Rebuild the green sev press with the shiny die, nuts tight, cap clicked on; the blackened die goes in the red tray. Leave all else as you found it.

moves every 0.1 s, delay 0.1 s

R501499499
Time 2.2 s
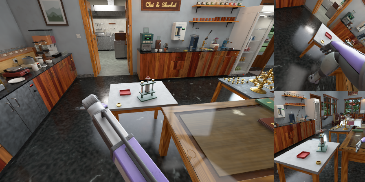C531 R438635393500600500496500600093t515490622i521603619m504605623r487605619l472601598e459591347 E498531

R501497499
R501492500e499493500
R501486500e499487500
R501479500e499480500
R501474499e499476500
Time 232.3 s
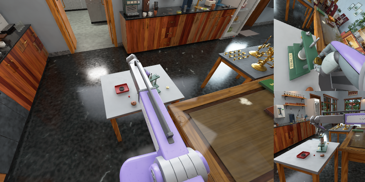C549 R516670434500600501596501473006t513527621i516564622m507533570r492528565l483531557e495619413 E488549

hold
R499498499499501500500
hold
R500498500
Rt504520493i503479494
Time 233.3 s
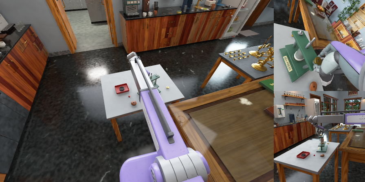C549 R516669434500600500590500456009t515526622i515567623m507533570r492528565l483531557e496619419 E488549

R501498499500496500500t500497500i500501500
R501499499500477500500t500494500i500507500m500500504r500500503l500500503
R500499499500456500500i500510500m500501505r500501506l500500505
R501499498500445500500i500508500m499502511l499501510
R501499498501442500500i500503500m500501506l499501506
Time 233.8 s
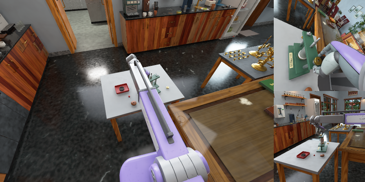C549 R516669434500600499600500495019t515520622i515575623m507533574r492529569l483531560e495619411 E488549

R501499499501441500500t501500500i500499500m500501504r499501503
R501499499501441500500m500501503r499501503l500501502
R501499499501441501500l500501503
R501499498501442501500m500501503r500501503
R501498498501441501500m500501503r500501503
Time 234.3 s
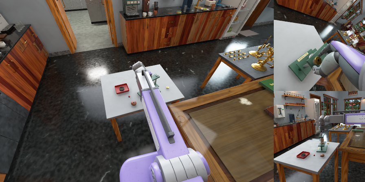C549 R516669435500600499557501582020t515520622i515575623m507535582r491530575l481532567e506619387 E488549

R502498499501441501500m500501503r500501503l501500502
R502498500501441501500m499501503l501500503
R502499500501441501500m499501503
R501499500501442502500
R501499500501441502500l500500501
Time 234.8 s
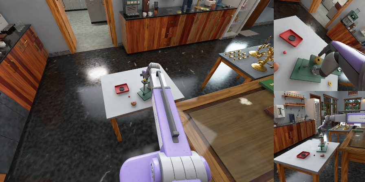C549 R516669434502600499459502591021t515520622i515575623m506536586r491532578l482532570e528618385 E488549

R501498500500442502500
R501498500500445501500t500501500
R500499500500463501500t500504500i500496500
hold
R499499499499497501500t500504500i500496500
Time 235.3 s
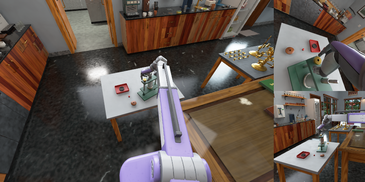C549 R515669434501600501405501532018t515522622i516573623m506536586r491532578l482532570e541618403 E488549

Rt499503500i499496500
Rt499503500i499496500
Rt500503500i500495499
Rt500501500i501494499
Ri500499500
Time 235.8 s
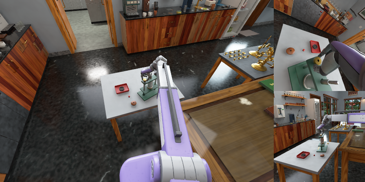C549 R515669435500600500405500531012t515525622i515567623m506536587r491532578l482532570e542619404 E488549

Rt501510497i501490498m501499498r500499498l501500499
R501499499t502521493i503480495m501498496r500499496l501499496
Rt503527490i505473492m500498496l502499496
R501499499500510500500m500498496r500499496l502499496
R501499499500527500500t503524491m500498496r500499496l502499496
R500499498500541500500t506524491i498474491m500499496r500499496l501499496
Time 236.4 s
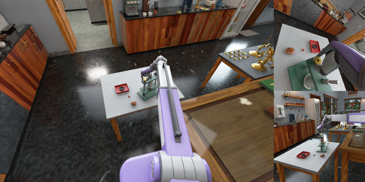C549 R515669435500600500407500536006t513528621i522564623m506534582r492531575l483531566e541619403 E488549

R501499498500547500500t509524491m500499496r500499496l501499496
R501499499501548500500t512524491m500499496r500499496l500500497
R501499499501547499500t515524490i495475490m500499496r500499496l500500497
R500499499501547499500t515524490m500499496r500499496
R500499499501548499500t515524490m501499496r500499496l500501498
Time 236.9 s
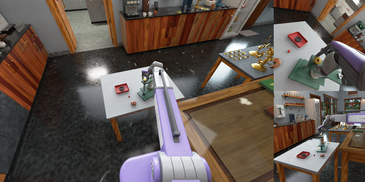C549 R516669435500600499458501591004t510529621i524563623m506532576r492529570l484530560e532619387 E488549

R501499499501547499500t510525490i502475492m501500496r500500496
R500499499501547499500t505524490i504476493l500501499
R500499499501548500500t501524490m500501498r500500497
R500499499501548500500
R500499500500548499500
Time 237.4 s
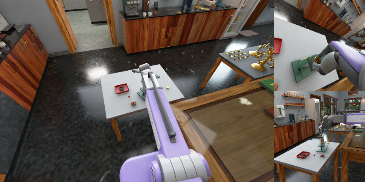C549 R516669435499600500538501592005t521529621i515565623m507532571r492528566l483531557e513619383 E488549

R500499500500548499500t501523491i504474492m500500499r500501498
R500499500500548499500
R501499500500548499500
R501499500499548500500
R501498499499548500500
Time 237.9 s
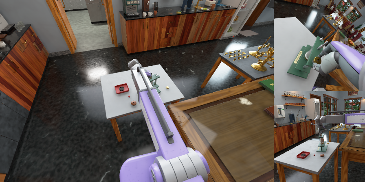C549 R516670435500600501594500534006t519528621i515565623m507533570r492529564l483531557e498619397 E488549

R501499499499548500500
R501499499499548500500
R501498499499538500500
R501498499499520499500
hold
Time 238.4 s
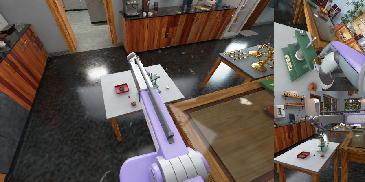C549 R516669434500600500591501458005t514528621i515565623m507533570r492529564l483531557e496619418 E488549

R501499499500499500500
R501499499
Rt508525490i504476492l501500500
hold
hold
R501498499t506518494i502483496
